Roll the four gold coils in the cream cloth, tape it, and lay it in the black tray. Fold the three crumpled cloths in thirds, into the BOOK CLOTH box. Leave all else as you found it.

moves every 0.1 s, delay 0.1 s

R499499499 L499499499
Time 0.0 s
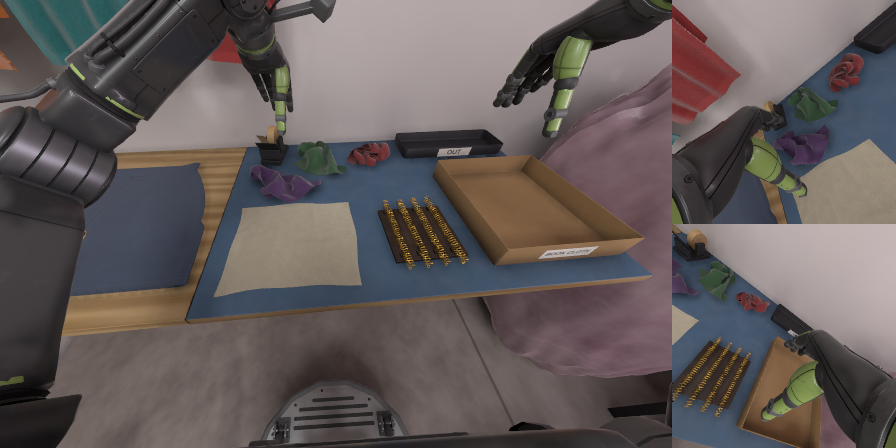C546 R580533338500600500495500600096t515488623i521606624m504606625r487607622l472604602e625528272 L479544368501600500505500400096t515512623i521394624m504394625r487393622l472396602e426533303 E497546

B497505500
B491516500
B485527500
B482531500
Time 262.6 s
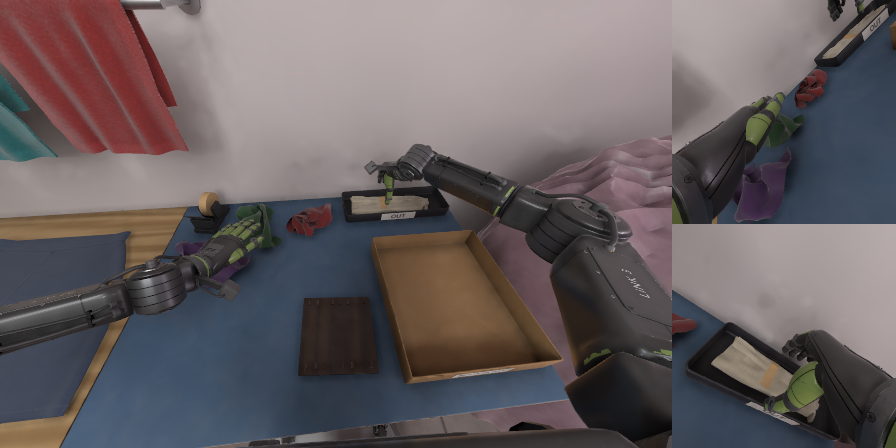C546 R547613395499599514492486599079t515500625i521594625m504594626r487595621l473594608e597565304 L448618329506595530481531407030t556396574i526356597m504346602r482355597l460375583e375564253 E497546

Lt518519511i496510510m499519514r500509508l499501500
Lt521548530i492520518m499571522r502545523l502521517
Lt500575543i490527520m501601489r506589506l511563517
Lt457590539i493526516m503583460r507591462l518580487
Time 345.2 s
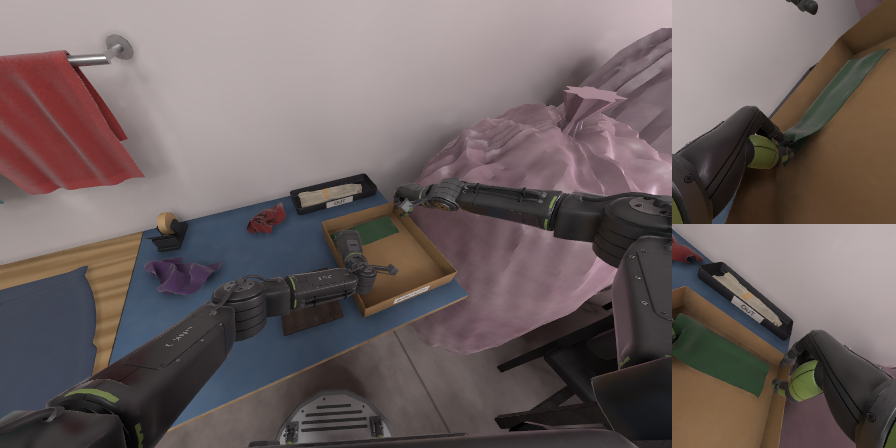C546 R561627386496598521465479591010t515529624i515565625m507544574r490540566l479539559e610556296 L514654371478582553502555416000t516460625i517447626m507456568r490460560l479460554e461602291 E497546

L498498498m500500497r500499498l500499498
L497497498m500500497r500499498
L496496497
L496495497500501499500m500499498r499499499l500499499
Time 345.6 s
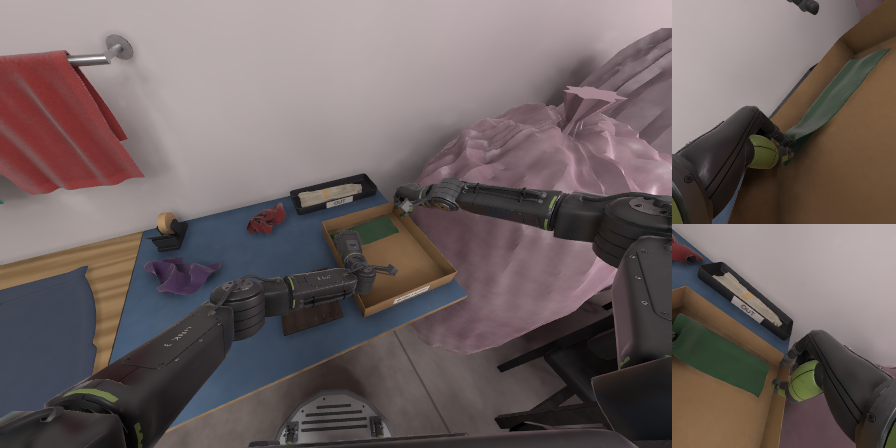C546 R561627386496598521465479591010t515529624i515565625m507544574r490540566l479539559e610556296 L514653371478582553502555416000t516460625i517447626m507456564r490459557l479459552e460602291 E497546

L496496496
L495497496r499499499
L494498496r500498499
L495499496
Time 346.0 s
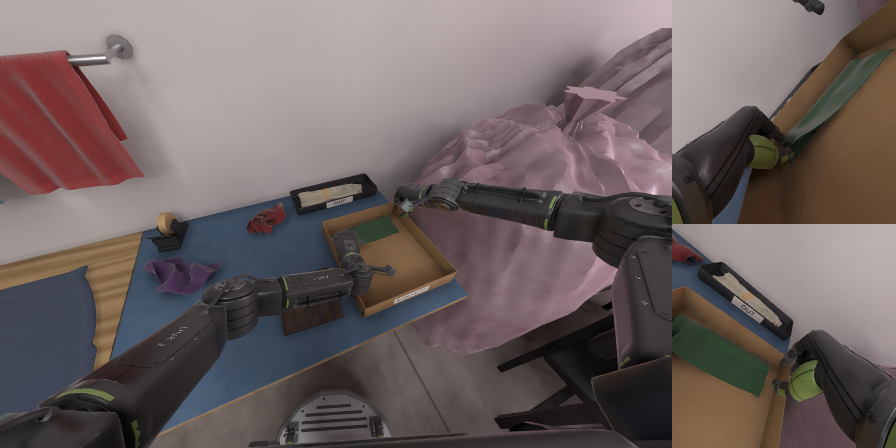C546 R561627386496598521465479591010t515529624i515565625m507544574r490540566l479539559e610556296 L512652370479582553501555416000t516460625i517447626m507455562r490458556l478458551e456602291 E497546

L494500496
L494501496
L495501497
L497501498
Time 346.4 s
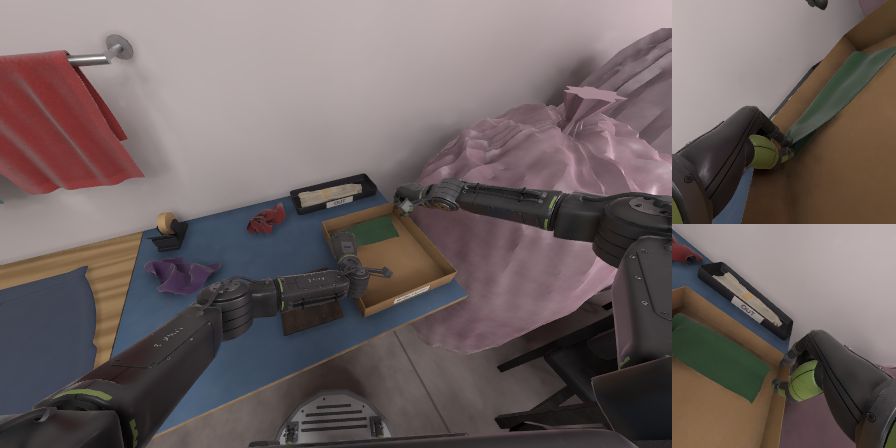C546 R561627386496598521465479591010t515529624i515565625m507544574r490540566l479539559e610556296 L510653369479582553501555416000t516460625i517447626m507455562r490457556l478458551e454602291 E497546

hold
Lt501481493i502519492
Lt501485494i502515494
L498500499500500500500t500482494i501518493
Lt499481493
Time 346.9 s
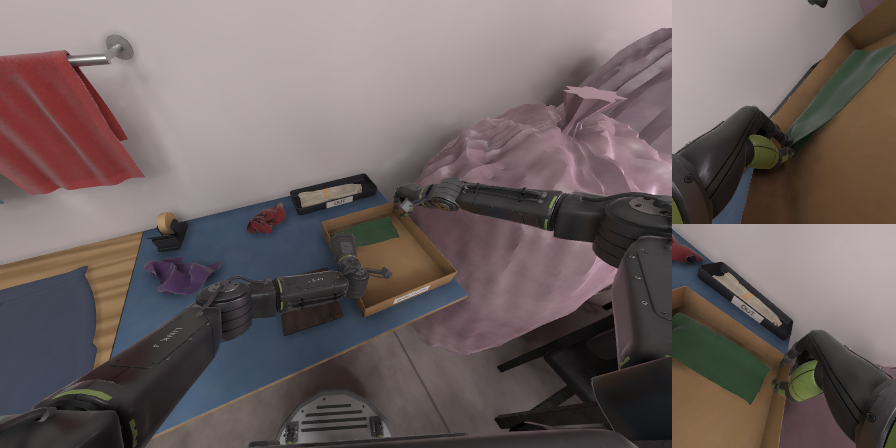C546 R561627386496598521465479591010t515529624i515565625m507544574r490540566l479539559e610556296 L510653369479582553501555416000t517460625i519447626m507455562r490456556l478458551e453603291 E497546

L499498499t499486495i498514494m500501502r500501501l500500501
L500497500500500500500t499499498i493500498m500501507r500504504l501503503
Lt502510499i494488500m500501507r500503508l501502505
Lt506512500i497485500m500500506r500501505l501502507
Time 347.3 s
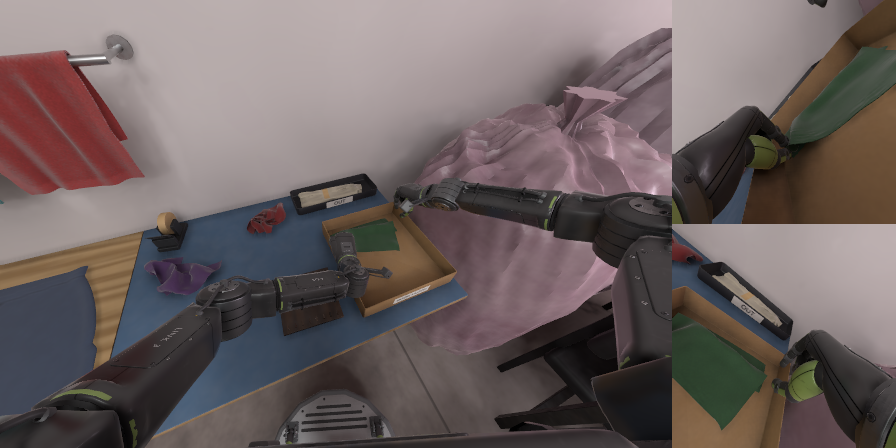C546 R561627386496598521465479591010t515529624i515565625m507544574r490540566l479539559e610556296 L510653369479582553501554416000t510460624i518449626m507456565r490458557l478459552e454602291 E497546

Lt505511500i498485500m500500506r500500505
Lt501505500i499493500m500501504r500500504
L499498497i499499500m500500502r500500504l500500502
L500497494t499499500i500501500m500500501r500500505
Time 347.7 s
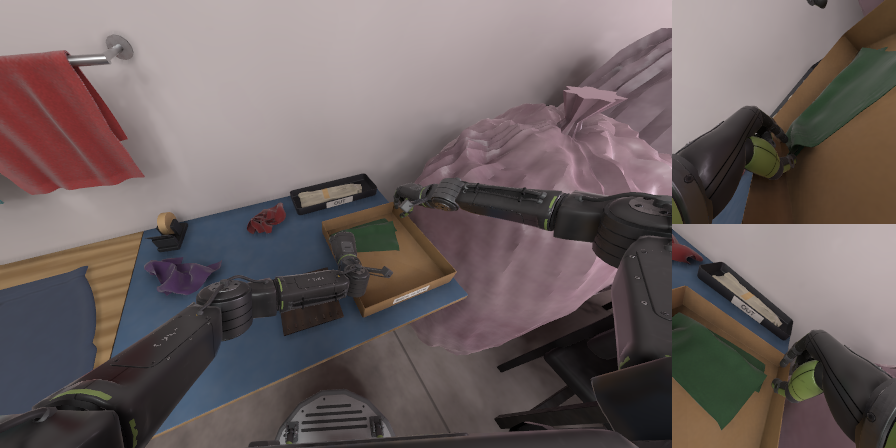C546 R561627386496598521465479591010t515529624i515565625m507544574r490540566l479539559e610556296 L510653369479582553501554416012t516472624i515434625m507456573r490459564l479461559e454602291 E497546

L502494491500500500500r500500504
L504491489i500501500r500500501
L503486490497501498500r500500498e494495505
L500481492494502497500e488491508
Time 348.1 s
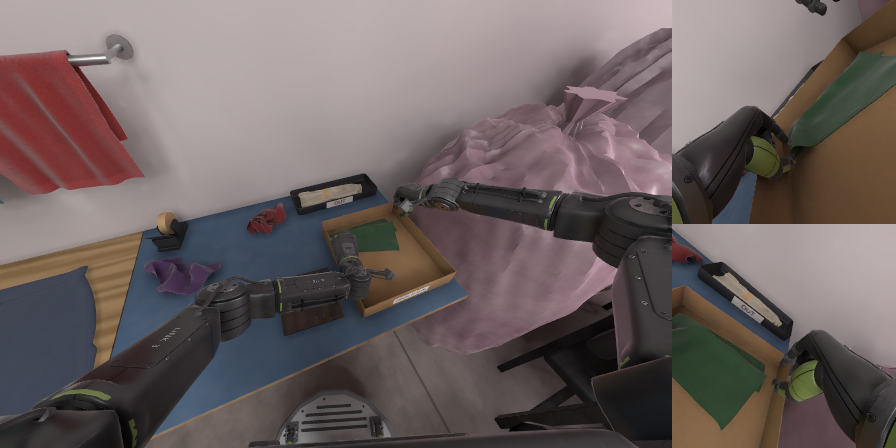C546 R561627386496598521465479591010t515529624i515565625m507544574r490540566l479539559e610556296 L511651366479582553501554416011t515471624i515435625m507457574r490460568l479461560e453603291 E497546

L498478495492502496500
L498478497491502495500
L497478499491502495500
L496480499492503496500
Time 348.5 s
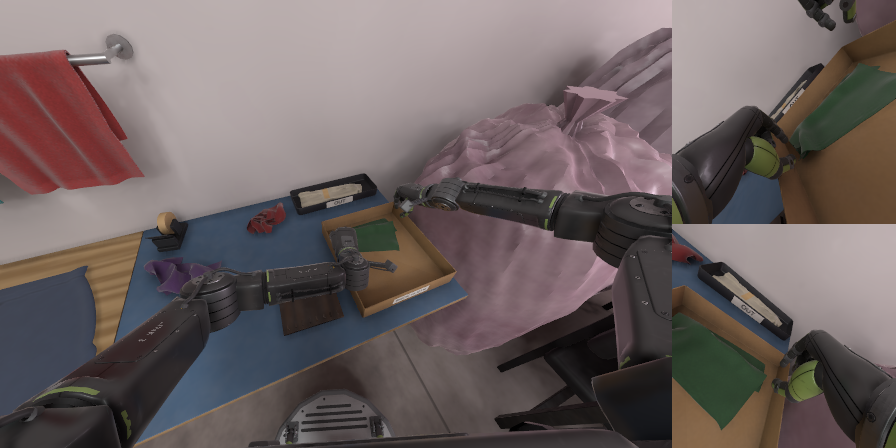C546 R561627386496598521465479591010t515529624i515565625m507544574r490540566l479539559e610556296 L512642363485589544501545410010t515471624i515435625m507457574r490460566l479461560e447599294 E497546

L495481499493503496500
L494481499493502496500
L493482500492502496500
L492482500492502496500e488487506
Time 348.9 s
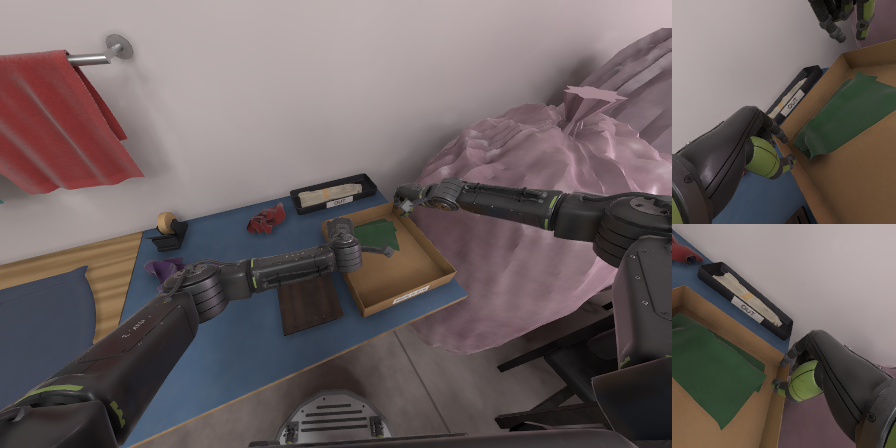C546 R561627386496598521465479591010t515529624i515565625m507544574r490540566l479539559e610556296 L510635363492594534500534406010t515471624i515435625m507457574r490460566l479461560e441595296 E497546

L491484500493502496500
L492486500494502496500
L494490500495502497500
L496493500497501498500
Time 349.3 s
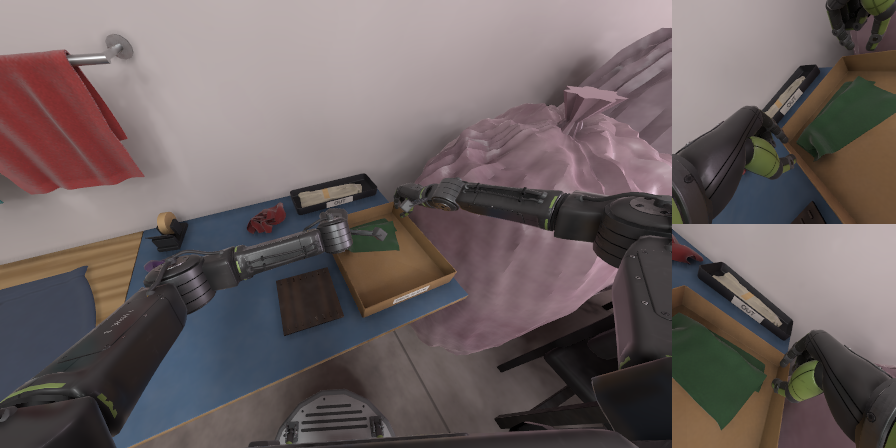C546 R561627386496598521465479591010t515529624i515565625m507544574r490540566l479539559e610556295 L507628363499597524499524403010t515471624i515435625m507457574r490460566l479461560e436591297 E497546

L497496499
hold
L499498499500500500500
hold
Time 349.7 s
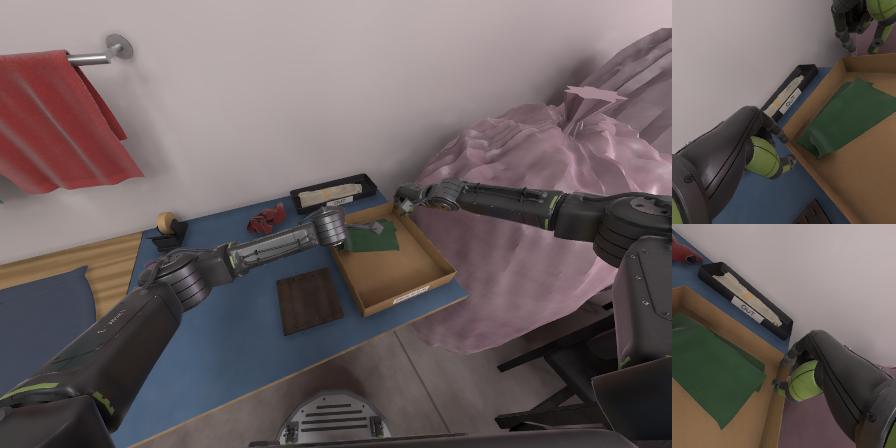C546 R561627386496598521465479591010t515529624i515565625m507544574r490540566l479539559e610556295 L506627363500598521498521402010t515471624i515435625m507457574r490460566l479461560e435590298 E497546

Lt500502500i500498500
L501500499501500501500
L502500499503499502500
L503501499505499503500
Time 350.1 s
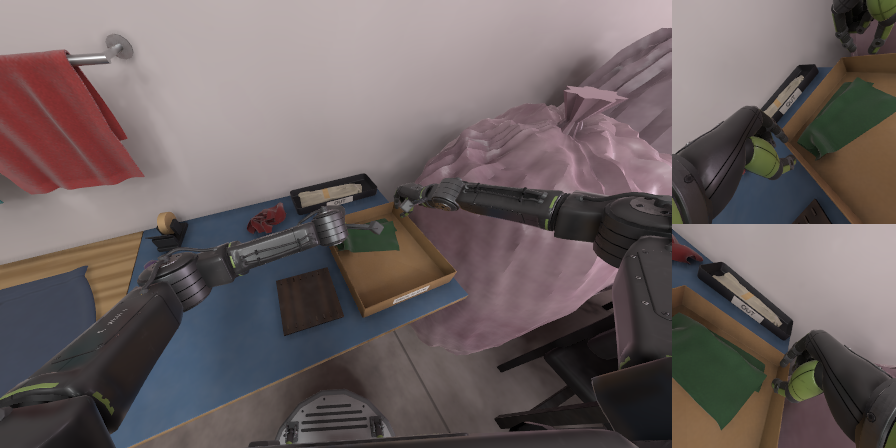C546 R561627386496598521465479591010t515529624i515565625m507544574r490540566l479539559e610556295 L507627363500598521498521402012t515472624i515434625m507456574r490460566l479461560e435590298 E497546

L504502499506499504500
L505503499507499504500
L505503499507498504500
L503503499506498504500
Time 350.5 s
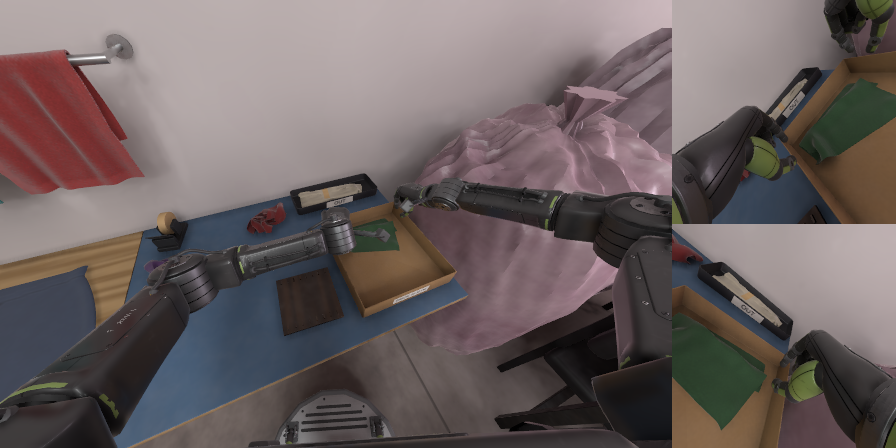C546 R561627386496598521465479591010t515529624i515565625m507544574r490540566l479539559e610556295 L509628363494595529498529404013t515473624i515433625m507456574r490460566l479461560e438591298 E497546

L504503499505499503500
L503504499505499503500
L503504499505499503500
L503503499505499503500
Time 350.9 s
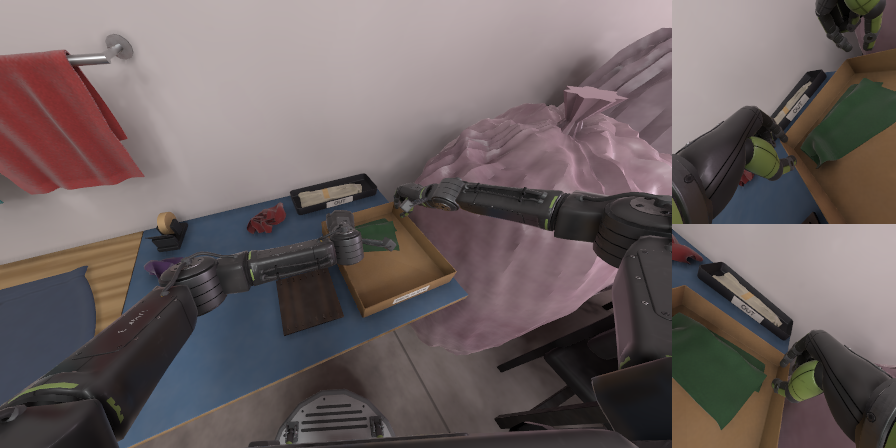C546 R561627386496598521465479591010t515529624i515565625m507544574r490540566l479539559e610556295 L510630364489592537499537407013t515473624i515433625m507456574r490460566l479461560e442593297 E497546

L503503499505499502500
L503504499504499502500
L502504499503499502500
L502504500503499502500
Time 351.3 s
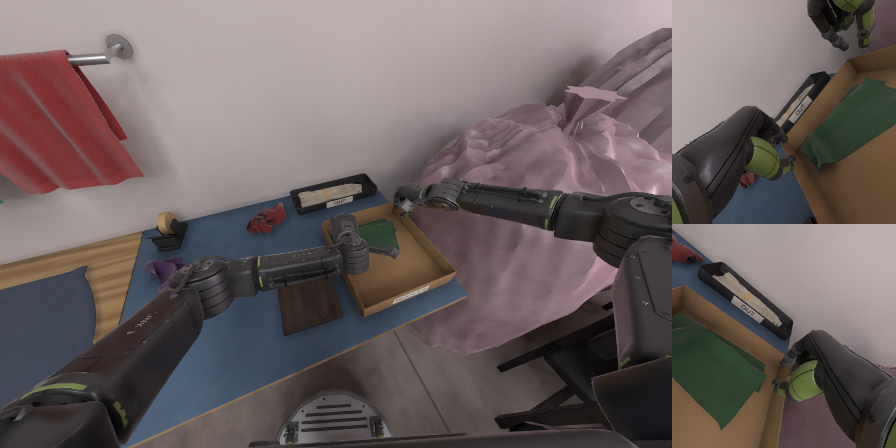C546 R561627386496598521465479591010t515529624i515565625m507544574r490540566l479539559e610556296 L512632364485589543499543410013t515473624i515433625m507456574r490460566l479461560e445594297 E497546

L502505499503499502500
L502504499504499502500
L501504499
L501504499502500501500
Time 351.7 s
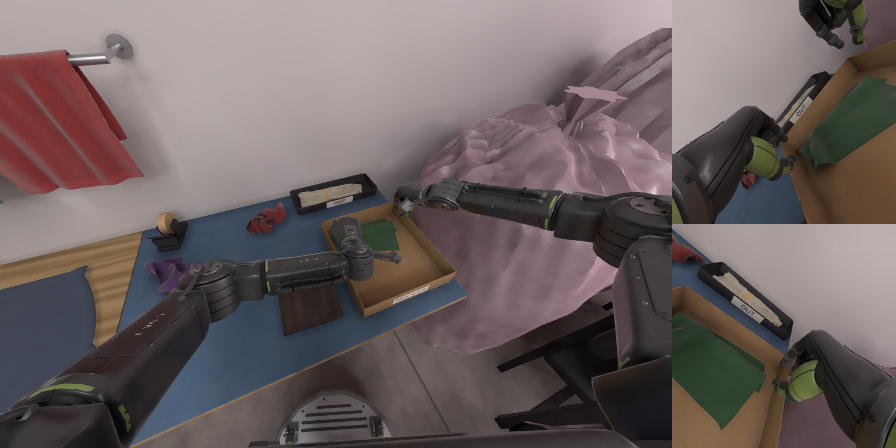C546 R561627386496598521465479591010t515529624i515565625m507544574r490540566l479539559e610556296 L513634364481586546499547412013t515473624i515433625m507456574r490460566l479461560e448596296 E497546

L501504499502500501500
L501504499503499501500
L501504499503499501500e507500500
L501504499502500501500
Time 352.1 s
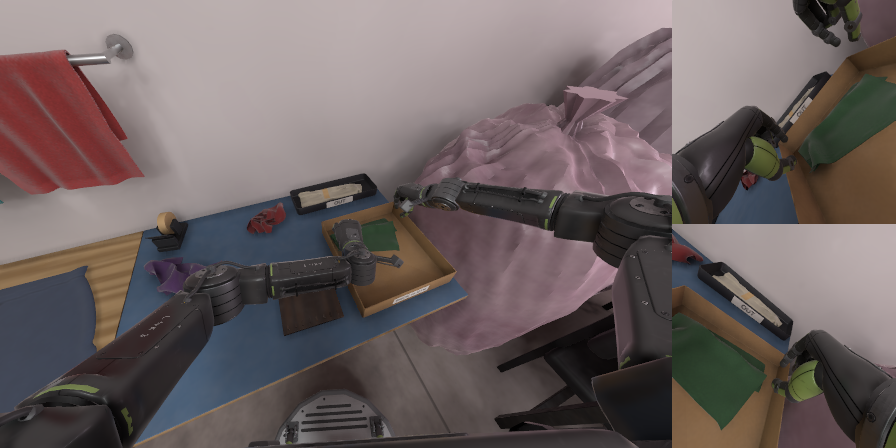C546 R561627386496598521465479591010t515529624i515565625m507544574r490540566l479539559e610556296 L514636364479585549499550413013t515473624i515433625m507456574r490460566l479461560e450597295 E497546

L501504500501500501500
L501505499
L500505499501500501500
L500505499
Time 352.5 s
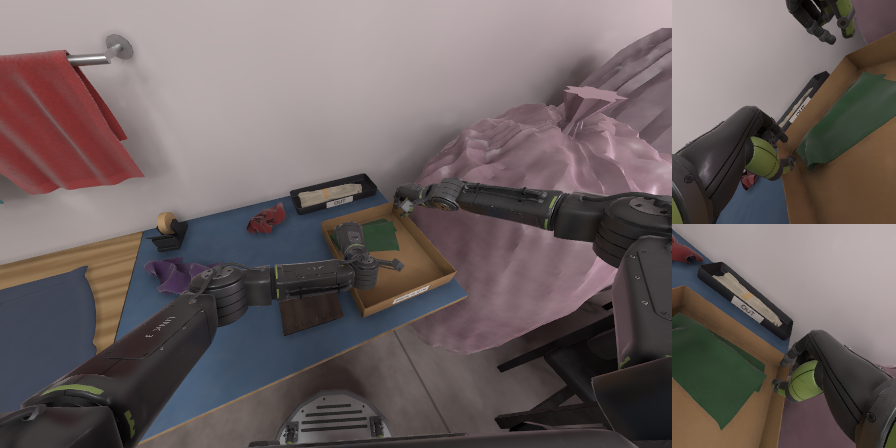C546 R561627386496598521465479591010t515529624i515565625m507544574r490540566l479539559e610556296 L514639365478583551498552414013t515473624i515433625m507456574r490460566l479461560e452597295 E497546

L500505499501500500500
L500504499
L500504499
L500504500
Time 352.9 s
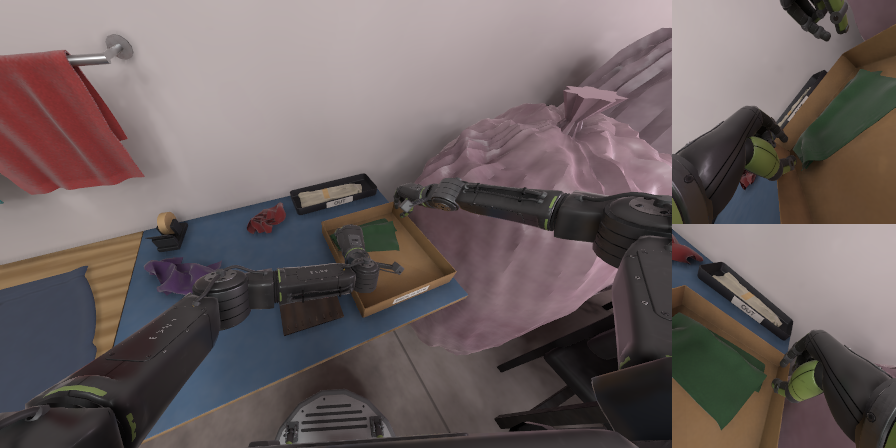C546 R561627386496598521465479591010t515529624i515565625m507544574r490540566l479539559e610556296 L515641365477583552498553415013t515473624i515433625m507456574r490460566l479461560e453598294 E497546

L499505500
L499505499
L500504498
L500504499
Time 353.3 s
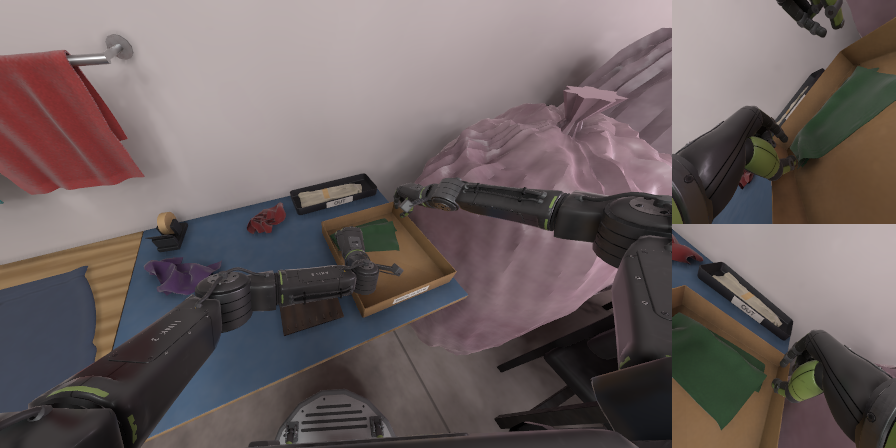C546 R561627386496598521465479591010t515529624i515565625m507544574r490540566l479539559e610556296 L515644365477583552498553415013t515473624i515433625m507456574r490460566l479461560e454599294 E497546

L499504499
L499504499
L499504499
L499505500
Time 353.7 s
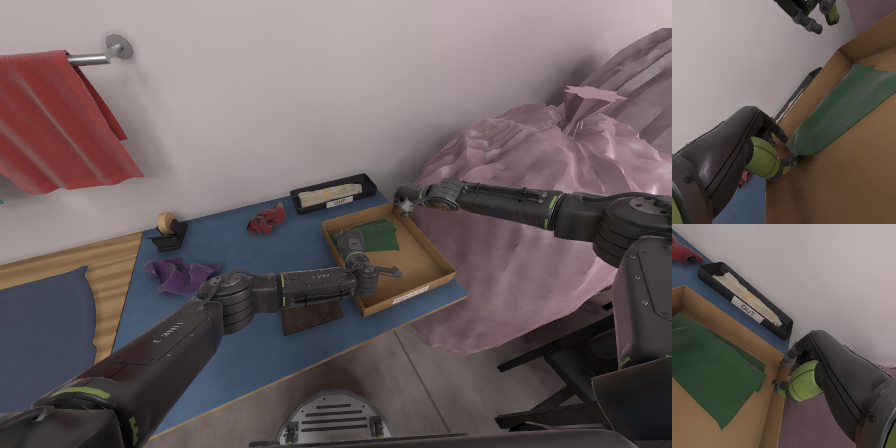C546 R561627386496598521465479591010t515529624i515565625m507544574r490540566l479539559e610556296 L515646365477583552498553415013t515473624i515433625m507456574r490460566l479461560e455600293 E497546

L499505500
L500504500
L499504500
L499504500
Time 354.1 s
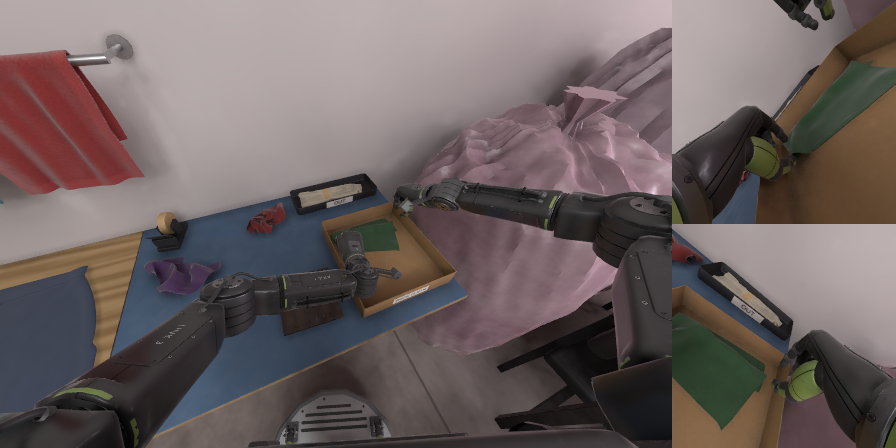C546 R561627386496598521465479591010t515529624i515565625m507544574r490540566l479539559e610556296 L515649365477583552498553415013t515473624i515433625m507456574r490460566l479461560e456601292 E497546

L499504500
L499504501
L499503502
L499502503
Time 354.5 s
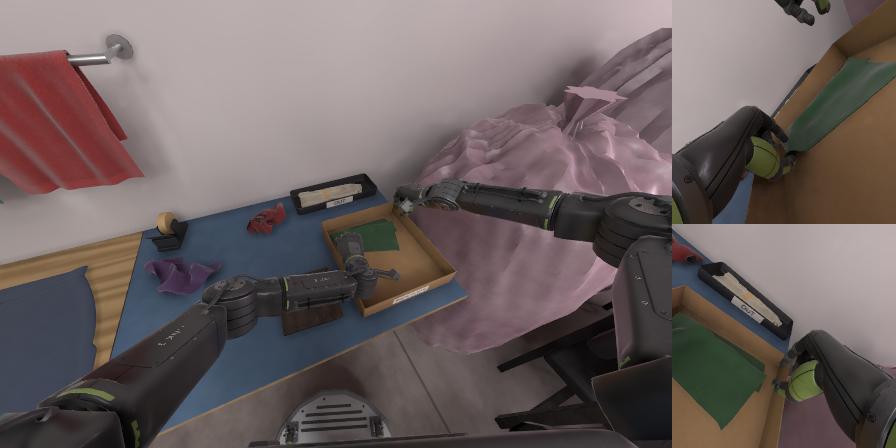C546 R561627386496598521465479591010t515529624i515565625m507544574r490540566l479539559e610556296 L515651366477583552498553415013t515473624i515433625m507456574r490460566l479461560e457602291 E497546

L498501503
hold
L499499500
hold
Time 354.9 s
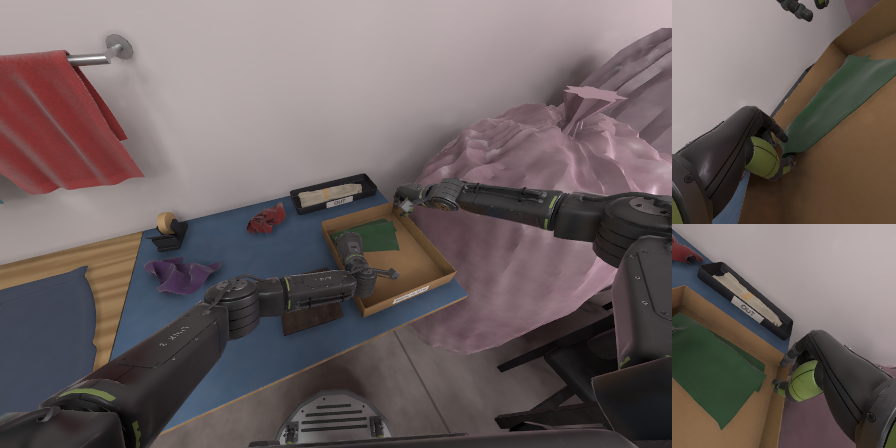C546 R561627386496598521465479591010t515529624i515565625m507544574r490540566l479539559e610556296 L515652367477583552498553415013t515473624i515433625m507456574r490460566l479461560e457602291 E497546

hold
L499499500501499500500t500495500i500505500
L498500501
L498501501i500505500
L498501502t500496500i501505500
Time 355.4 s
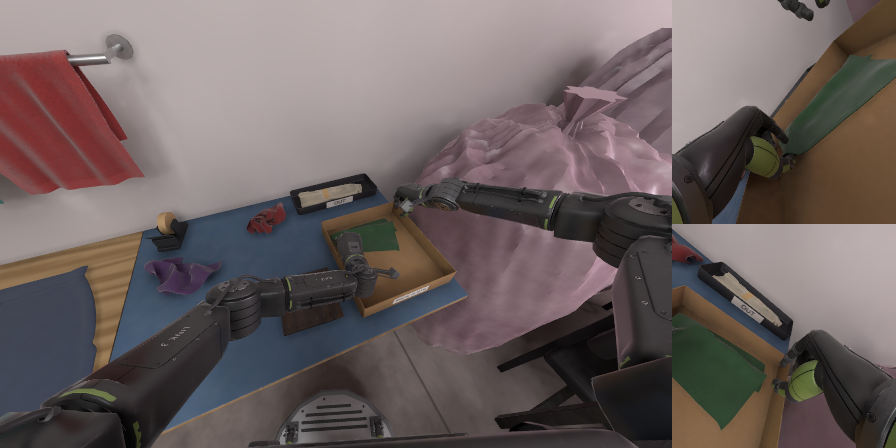C546 R561627386496598521465479591010t515529624i515565625m507544574r490540566l479539559e610556296 L515652368477582552499553415008t515470624i515437626m507456574r490460566l479461560e458602291 E497546

L498501502i501505500e504497502
L498501502t500497500i501505500
Lt500496500i500505500
L499499499i500505500
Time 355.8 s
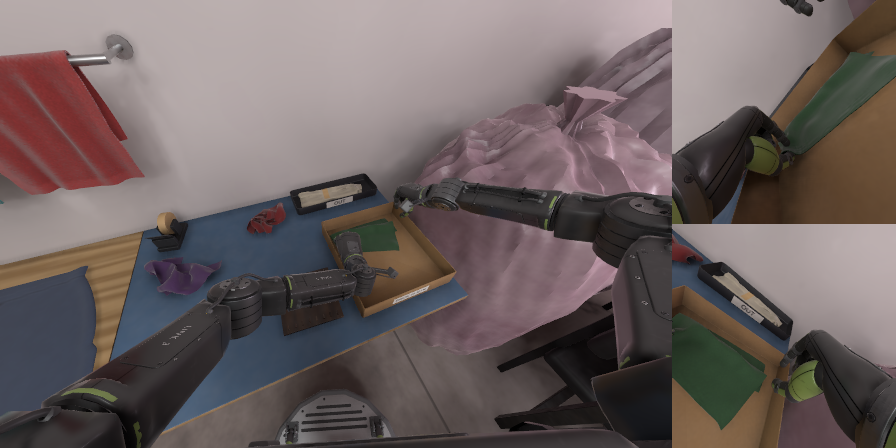C546 R561627386496598521465479591010t515529624i515565625m507544574r490540566l479539559e610556296 L514654369477582552498553415002t515466624i516442626m507456574r490460566l479461560e459601292 E497546

Lt500496500i501506500
Lt500496500i501506499
Lt500496500i501506499
Lt500495500
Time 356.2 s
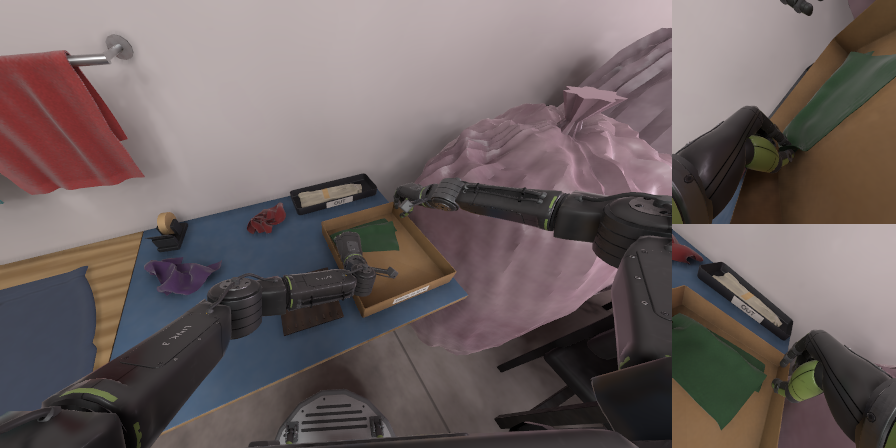C546 R561627386496598521465479591010t515529624i515565625m507544574r490540566l479539559e610556296 L514654369477582552498553415000t515463625i517447626m507456574r490460566l479461560e459601292 E497546

Lt500493500
Lt500492498i501506498
Lt501484494i502514494m500500497r500500497l500499498
Lt502477490i504522490l501500497
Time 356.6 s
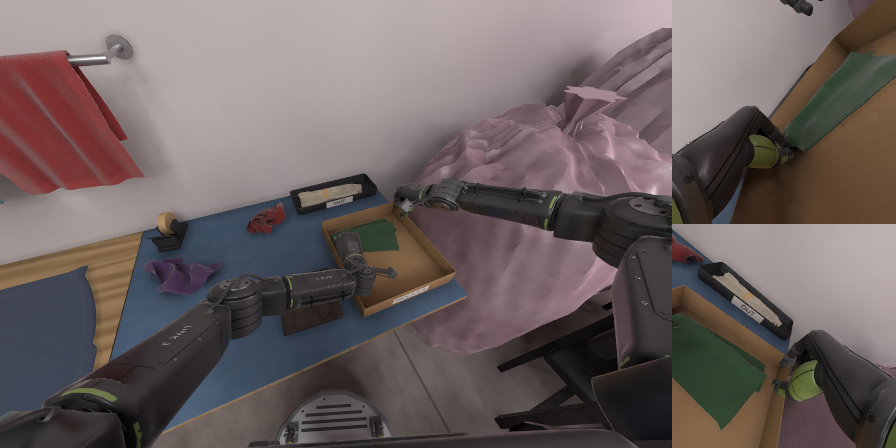C546 R561627386496598521465479591010t515529624i515565625m507544574r490540566l479539559e610556296 L514654369477582552498553415000t515462626i517448626m507456574r490460566l479461560e459601292 E497546

Lt502474490i504523490m500500497r500500497l501500497
Lm500500497r500500497l501499497
Lm500500497r500500497l501500497
Lm500500497r500500497l500500498
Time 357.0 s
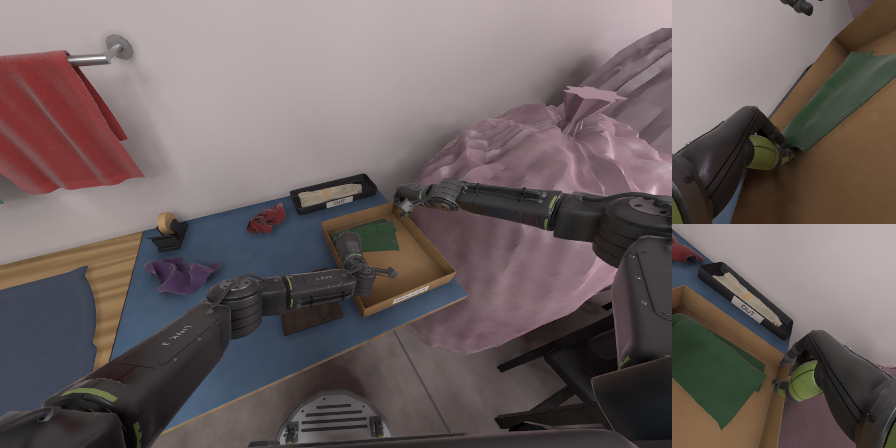C546 R561627386496598521465479591010t515529624i515565625m507544574r490540566l479539559e610556296 L514654369477582552498553415000t516462626i517450625m507456571r490460563l479461556e459601292 E497546

Lm500500497r500500497l500500498
Rt500498500i500502500 L499498499m500500497l500500498
L500496499m500500497r500499497l500499498
L501494500m500500497l500499498
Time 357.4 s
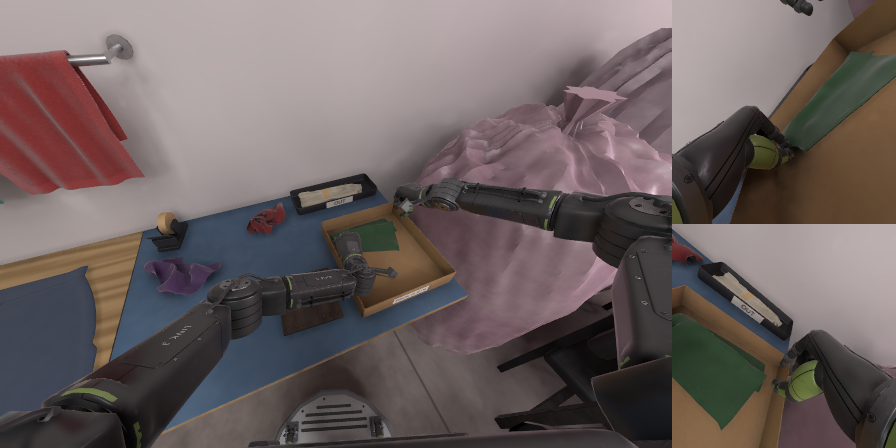C546 R561627386496598521465479591011t515528624i515565625m507544575r490540566l479539559e610556296 L514654369477582552498553415000t516462626i517450625m507456567r491460559l479460553e459601292 E497546

L502491501
L504487501m500499498r499499499l500499499
L505483501
L506480502499501501500r499499499
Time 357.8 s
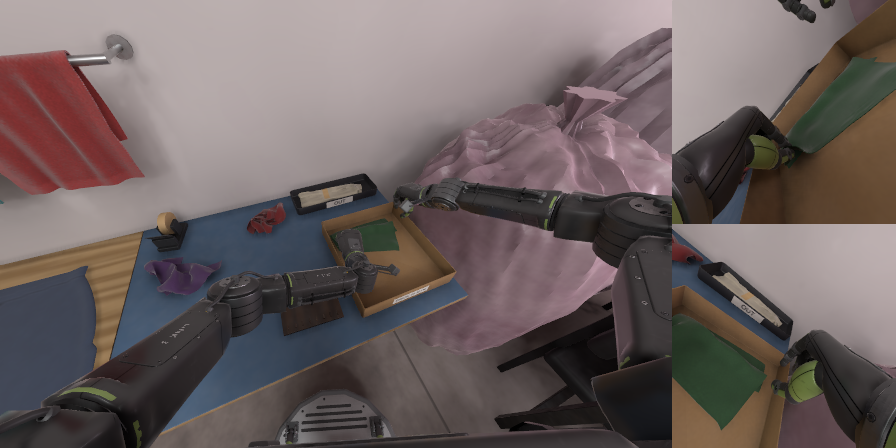C546 R561627386496598521465479591013t515527624i515567625m507544575r490540566l479539559e610556296 L515650370477582552498553415000t516462626i517450625m507456564r490459557l479459551e459600292 E497546

L508476503r500499499
R499497498 L508472503499502500500
R499496497 L508469503499503500500r500499499e498485510
R500492496499500501500 L506466503499504500500e496483512
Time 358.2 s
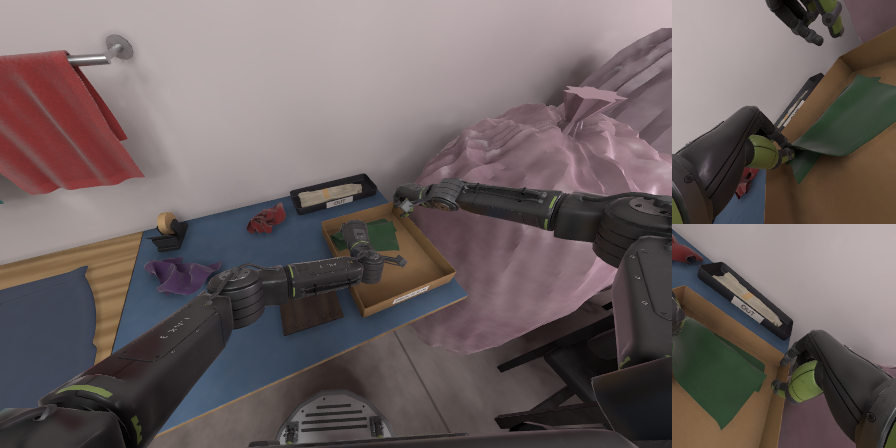C546 R561627386496598521465479591013t515527624i515567625m507544575r490540566l479539559e610556295 L519641371477583551496552415000t516462626i517450625m507455563r490458556l478459551e459596295 E497546

R500488495498500502500 L505465502498504500500e495484510
R501483493498500503500 L503464501498504500500e493484509
R501479489498500503500 L501462500499505500500e490483509
R501475487497500504500 L499462498499506499500e486483509
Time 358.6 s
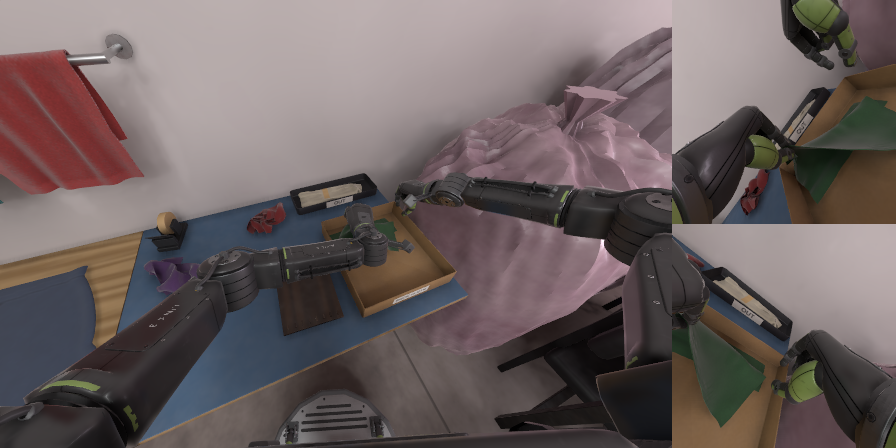C546 R561622384493598519466480592013t515527624i515567625m507544575r490540566l479539559e612553294 L522626372480584551491550414000t516462626i517450625m507455563r490457556l478459551e457589299 E497546

R501472486496499505500 L498461498499507499500
R500471484495499507500 L497460498499509499500
R499470483495500508500 L497458497498510499500
R498473483494500508500 L497459497498511499500
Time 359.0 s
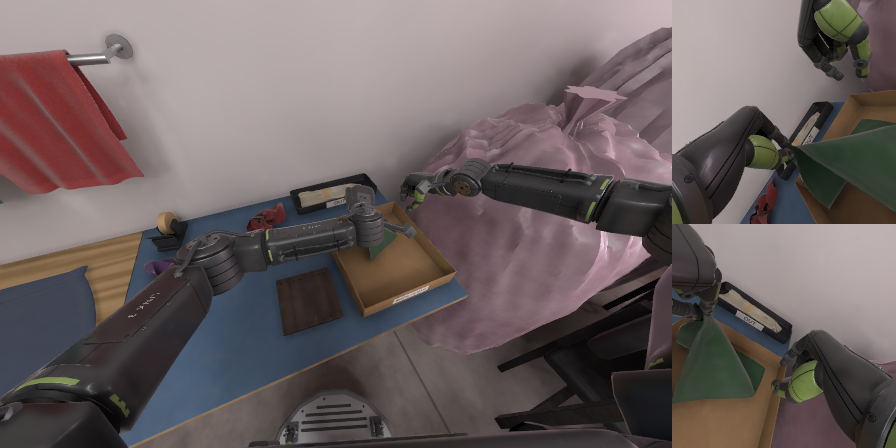C546 R561611378485598513467482593013t515527624i515567625m507544575r490540566l479539559e617547289 L522609372487585551482549415000t515462626i517450625m507455563r490457556l478459551e449582303 E497546

R497477483494499508500 L496460497498512499500e480478506
R496483484494499509500 L496462496498512498500e480477505
R495488485494499510500 L496463496498513498500
R495492484494499510500 L496465496498513498500
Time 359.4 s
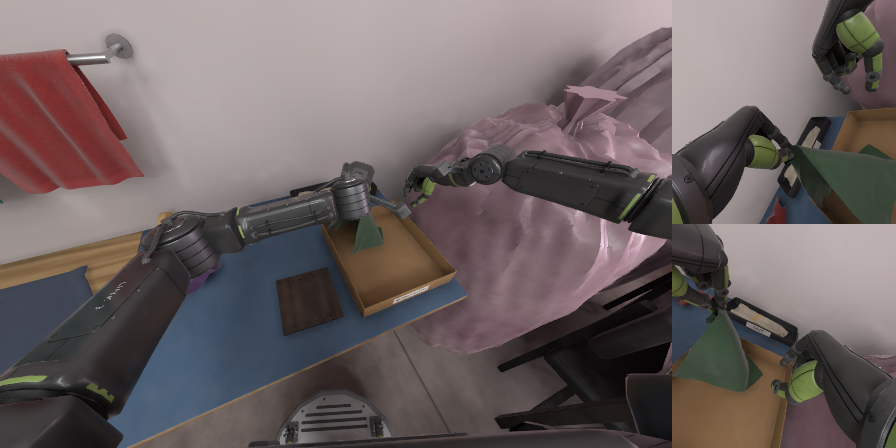C546 R560602371473596505468486594013t515527624i515567625m507544575r490540566l479539559e621546284 L521592371497586550469547417000t515461625i517450625m507455563r490457556l478459551e441573306 E497546

R492493483494499511500 L495468496498513499500
R490494482493499511500 L493471495498513499500
R489495482493498512500e504506495 L490472493498514499500
R487495483493498513500e503506496 L486473492498515498500
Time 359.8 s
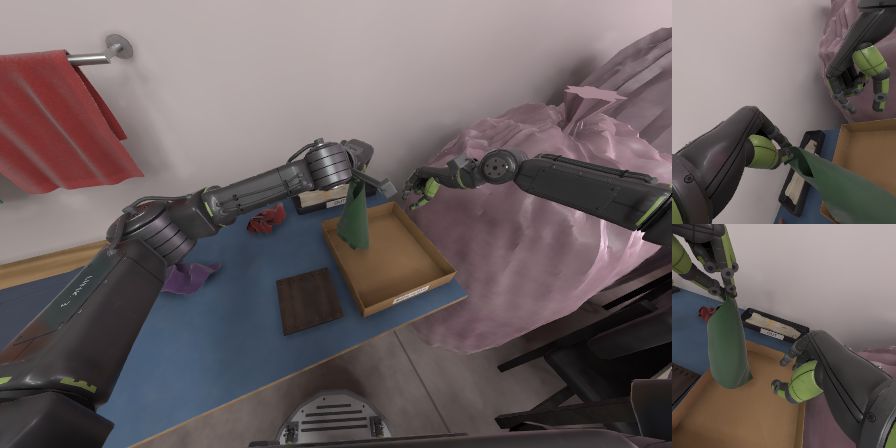C546 R557599364458590496469490594013t515527624i515567625m507544575r490540566l479539559e624548280 L520579369508588547453545424000t515461625i517451625m507455563r490457556l478459551e433566306 E497546

R485496483493499513500 L481474490498515498500
R485497483493499513500 L476476488497516499500
R484497484494499513500 L472476486497517499500
R483498486494499513500 L471479485497516499500
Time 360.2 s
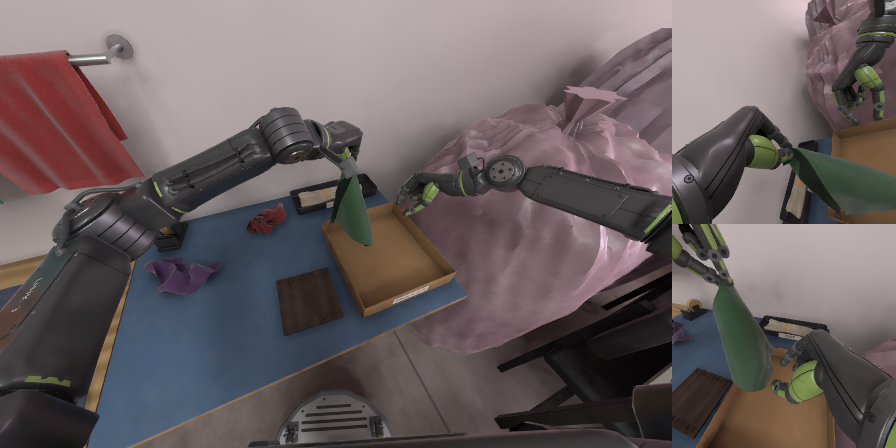C546 R550597357441580486468493595013t515527624i515567625m507544575r490540566l479539559e626552277 L513568365519589541438543435000t514461625i517451625m507455563r490457556l478459551e420560303 E497546

R482500487494499513500 L469482484497516499500
R482501488494499513500 L469485484497516499500
R481502489494499513500 L469488485498515499500
R480504489494499513500 L469491485497514499500
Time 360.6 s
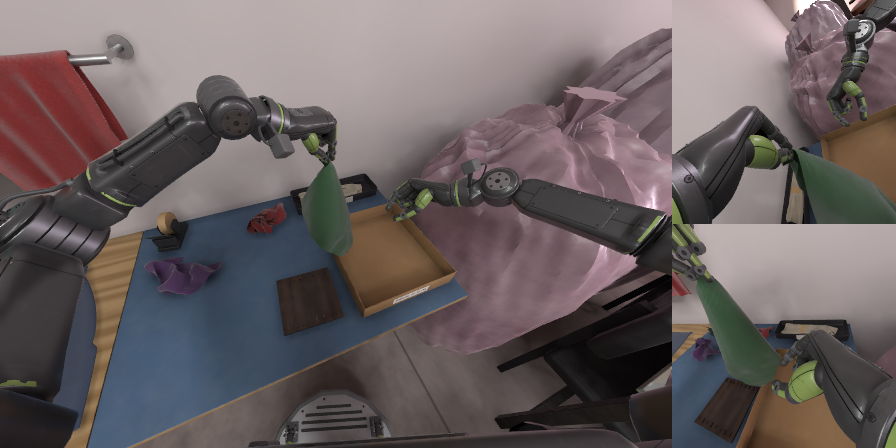C546 R543597352427565479468495595013t515527624i515567625m507544575r490540566l479539559e626557277 L500561359529590532424542450000t513461625i518451625m507455563r490457556l478459551e408557296 E497546

R479506489494499513500 L470494485497513499500
R478507489495500513500 L470495484497512499500
R477508488495500513500e494529501 L469496484497512499500e485503486
R477510488494500513500e492533500 L468496484497512499500
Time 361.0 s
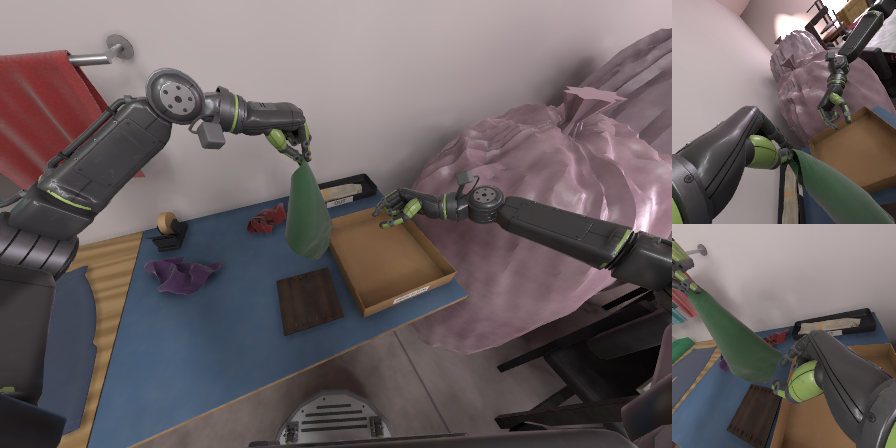C546 R534599347416548473468497595013t515527624i515567625m507544575r490540566l479539559e625565278 L488558352536591523417542464000t513461625i518451625m507455563r490457556l478459551e400560291 E497546

R476512488494500513500e489538499 L468496485498511499500
R476513489495500512500e487540497 L469497485498510499500
R477513490495500512500e485539496 L472498486498508500500
R479513491495500511500e484536495 L475498488498507500500
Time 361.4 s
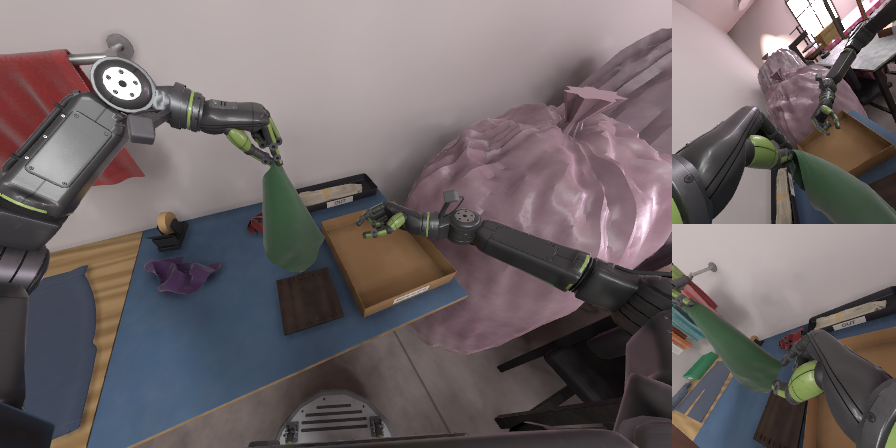C546 R523603343409529470468498595013t515527624i515567625m507544575r490540566l479539559e621580277 L475557346540591514412542477000t513461625i518451625m507455563r490457556l478459551e394561285 E497546

R482511492496500509500e484532495 L478498490499506500500
R484510493497500508500e485527495 L482499490499505500500
R487508494497500506500e487522495 L486499492499503500500
R491505495498500505500e489517496 L490499494499502500500
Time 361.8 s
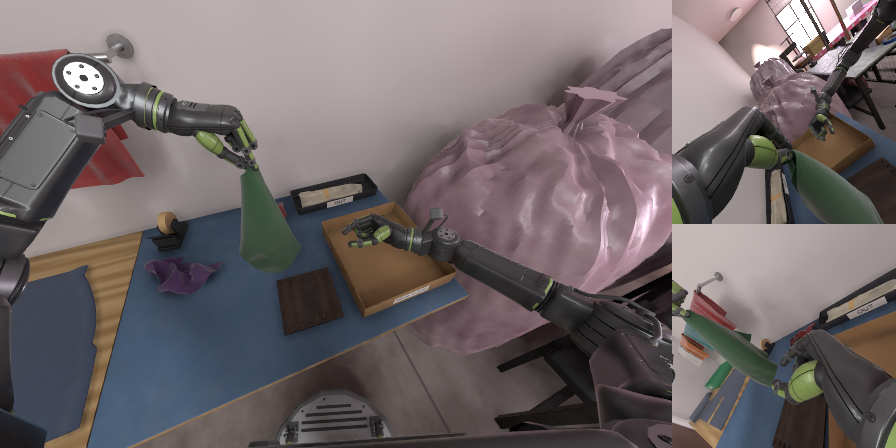C546 R515608340406514468468500595013t515527624i515567625m507544575r490540566l479539559e615594274 L465556341541591509411542484000t513461625i518451625m507455563r490457556l478459551e391561281 E497546

R494503497499500503500e492512497 L494499496499502500500
R497501498e494508498 L497499497
Re497504499
R500499499
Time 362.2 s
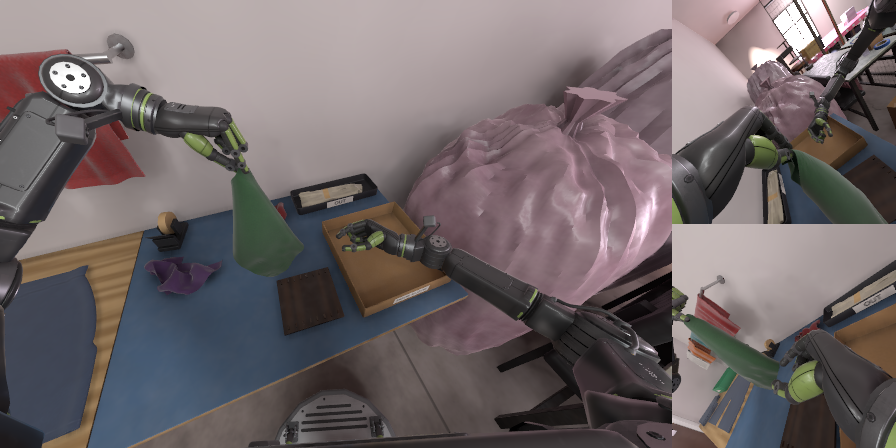C546 R512610339406509468468500595013t515527624i515567625m507544575r490540566l479539559e612600273 L462557340542591507410542486000t513461625i518451625m507455563r490457556l478459551e390562280 E497546

hold
hold
hold
hold
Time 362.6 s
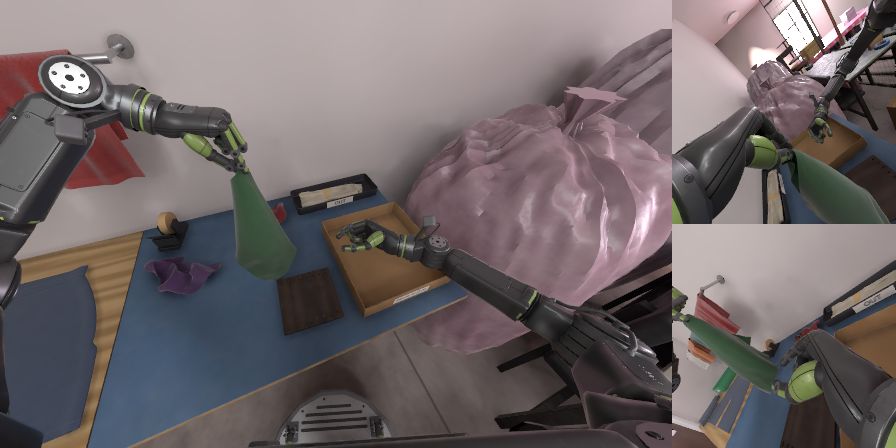C546 R512610339406509468468500595013t515527624i515567625m507544575r490540566l479539559e611600273 L462557340541591507410542486000t513461625i518451625m507455563r490457556l478459551e390562280 E497546

R501500499 L501499499
hold
R501499499 L501499499
hold
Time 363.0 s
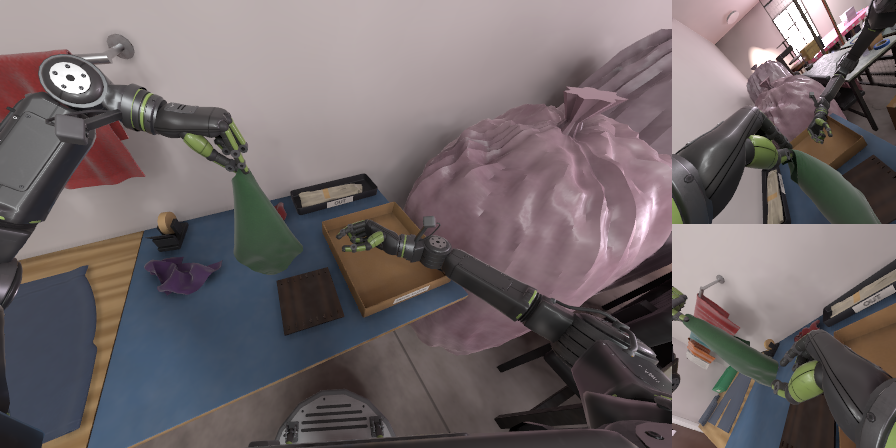C546 R512610339406509468468500595013t515527624i515567625m507544575r490540566l479539559e611600273 L462557340541591507410542486000t513461625i518451625m507455563r490457556l478459551e390562280 E497546

hold
hold
hold
hold
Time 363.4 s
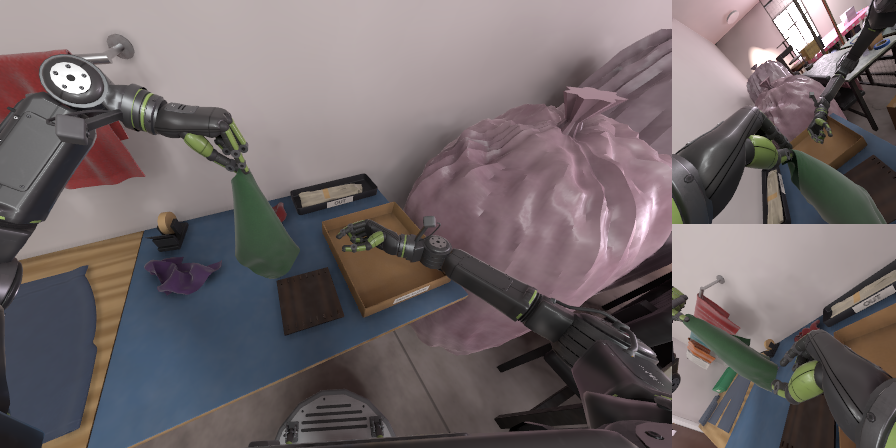C546 R512610339406509468468500595013t515527624i515567625m507544575r490540566l479539559e611600273 L462557340541591507410542486000t513461625i518451625m507455563r490457556l478459551e390562280 E497546

hold
hold
hold
hold
